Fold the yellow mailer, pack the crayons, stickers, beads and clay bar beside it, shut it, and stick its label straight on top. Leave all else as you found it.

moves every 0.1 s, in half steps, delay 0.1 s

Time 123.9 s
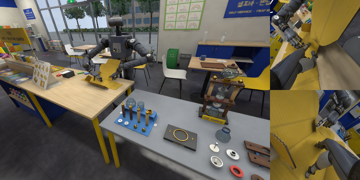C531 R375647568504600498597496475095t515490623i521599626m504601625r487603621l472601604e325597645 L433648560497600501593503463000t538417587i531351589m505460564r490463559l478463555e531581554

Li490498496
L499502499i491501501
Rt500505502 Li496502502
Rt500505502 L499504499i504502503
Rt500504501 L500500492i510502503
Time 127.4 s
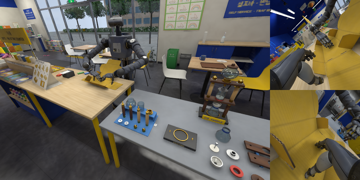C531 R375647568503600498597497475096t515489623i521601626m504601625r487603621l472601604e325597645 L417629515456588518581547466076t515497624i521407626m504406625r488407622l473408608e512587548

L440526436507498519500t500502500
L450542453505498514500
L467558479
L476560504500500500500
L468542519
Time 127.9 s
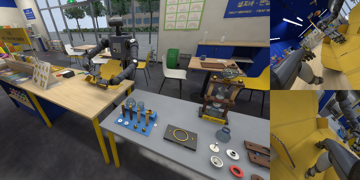C531 R375647567503600499597497475096t515489623i521601626m504601624r487603621l472601604e325597645 L405640507447582522576558469076t515499624i521408626m504408625r488407622l473409609e488594548

L461518526e494508505
L468500533e523506504
L483486538e544506503
L503472535
L517466533
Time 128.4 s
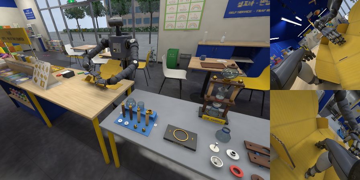C531 R375647567503600499597497475096t516489623i521601626m504601624r487603621l472601604e325597645 L399638516447582521576557469076t515499624i521408626m504408625r488407622l473409609e495595549

L522468535
L519472537501500501500
L519482543
L516488549e551494510
L510494551e545494510
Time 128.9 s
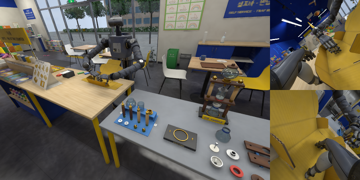C531 R375647567503600499597497475096t515489623i521601626m504601624r487603621l472601604e325597645 L405631528447582521576557469076t514499624i521408626m504408625r488407622l473409609e511594551

L500496550e531498509
L484494548
L469492540t502499500
L457494530t503499500
L447496520t503498500
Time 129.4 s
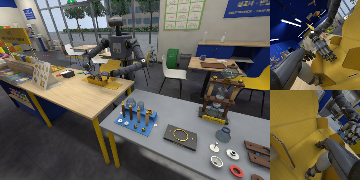C531 R375647568503600498597497475096t515489623i521601626m504601624r487603621l472601604e325597645 L400629540447582521576557469078t514500624i521408626m504408625r488407622l473409609e513594552

L443500510
L443506498t502497500e454502489
L448510489
L452516482
L458518479t500498501
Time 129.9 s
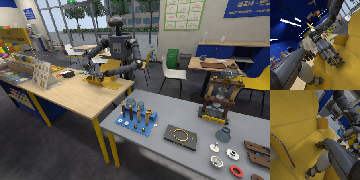C531 R375647568503600498597497475096t515489623i521601626m504601625r487603621l472601604e325597645 L386630539447582522576557469076t517498624i521408626m504408625r488407622l473409609e500596549

L468518481t499498501
L482512487t498499501
L493506493t498499500
Lt498500500
Lt498500500
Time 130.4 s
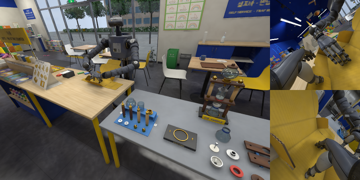C531 R375647568503600498597497475096t515489623i521601626m504601625r487603621l472601604e325597645 L382632537447582521576557469074t516497625i521408626m504408625r488407622l473409609e494597550

L497504497t497501500
L504500499t497501499
L522484506
L539468510
L548458510t499501500
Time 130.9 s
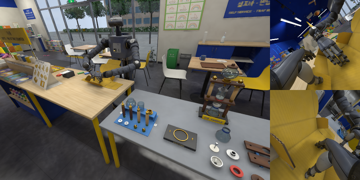C531 R375647568503600499597497475096t515489623i521601626m504601624r487603621l472601604e325597645 L387629538447582521576557469075t514498624i521408626m504408625r488407622l473409609e500595549

L547450506t500501500e555468495
L540432496t501500500e548458490
L533428491e537460490
L517458492
L503488494
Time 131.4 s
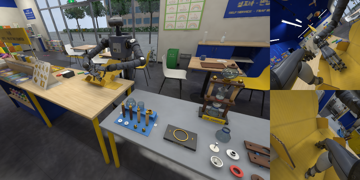C531 R375647568503600498597497475096t515489623i521601626m504601624r487603621l472601604e325597645 L397613538447582521576557469076t514499624i521408626m504408625r488407622l473409609e512586547

hold
hold
hold
hold
R500480506 L536506480499492493500t501493500i500505500m500506500r500506500l499505501
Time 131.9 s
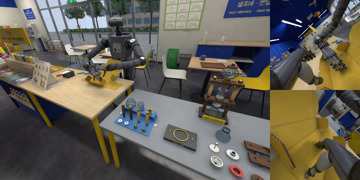C531 R375647568503600498597497475096t515489623i521601626m504601625r487603621l472601604e325597645 L397613538447582521576557469076t514499624i521408626m504408625r488407622l473409609e512586547

R508442512 L576508461498482489500t501487500i500511500m500512500r500512500l499505501
R535432528t500501500m500501500 L593506456498478486500i500511500m500511500r500512500l499503500e579464519
R559450551 L596506459498480486500t500495500i500504500m500505500r500505500l499498499e572460521
R565470563 L593506459496480484500t500501500r500502500l499499498
R558484558 L588510459498480486500t500494500i500503500m500502500r500501500l499501498
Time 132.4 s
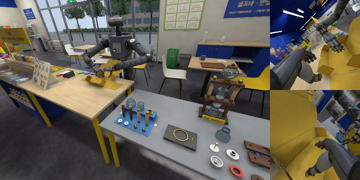C531 R385635578504600499597496475095t515492624i521601626m504602625r487603621l472601604e322594650 L421615526455589510587546483054t515487624i521418626m504419625r488419622l473417611e531577553

R540504542 L585518459498482489500t500499500i500503500m500501500l500496498
R523522528 L582532461497484494500t500493500i500504500m500503500l500500499
R514526520 L562560472500488508500t500502500i500501500m499500500
R509522516 L540586484501494521500e511544526
R505518511 L522588491502498523500i500499500m500499500
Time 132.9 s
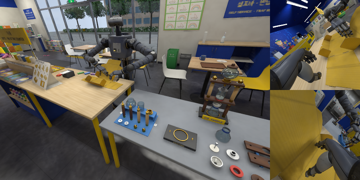C531 R392639586504600499597496475095t515492624i521601626m504602625r487603621l472601604e322597654 L440628518451587503587549494048t515485624i521421626m504421625r488420622l473418609e542579561

R504516510 L509574495501500518500e485564519
R505516511 L501562501500502511500e482562519
R505514511 L498550504500500506500e483548516
R503508506 L500526503e490526510
hold
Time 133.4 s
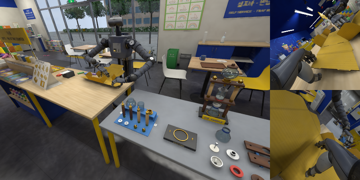C531 R393642588504600499597496475095t515492624i521601626m504602625r487603621l472601604e322598656 L440642517443582504582558494050t515486624i521421626m504421625r488420622l473418609e538593566

L500502500
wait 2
Ri500502499
R501498501
L501498501
Ri500503499
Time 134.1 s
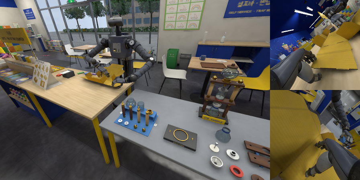C531 R394642588504600499597496476094t515492624i521599626m504602625r487603621l472601604e322598656 L440643517443582504582557494050t515486624i521421626m504420625r488420622l473418609e538593566

hold
hold
L486502508
L473502518
L465500522
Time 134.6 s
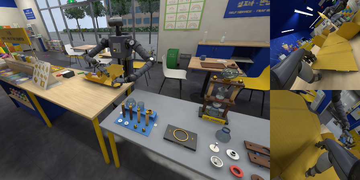C531 R394642588504600499597496476094t515492624i521599626m504602625r487603621l472601604e322598656 L438643519443582504582557495050t515486624i521421626m504420625r488420622l473418609e537594566

R496498496 L468500519
R474494472 L480500511
R449490446
R438490434
R438492434 L500500500t500499500
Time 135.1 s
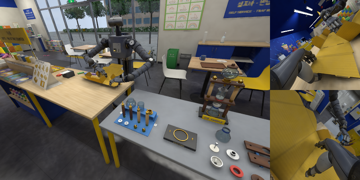C531 R384640579504600499597495475094t515492624i521599626m504602625r487603621l472601604e322596652 L433643522443582504582557494050t515486624i521421626m504420625r488420622l473418609e536595565

R444498440 L499498501t499499500
R453506450
R473522471
R492534491 L500498500500502500500
R499534501e503506500 L500496503500512500500
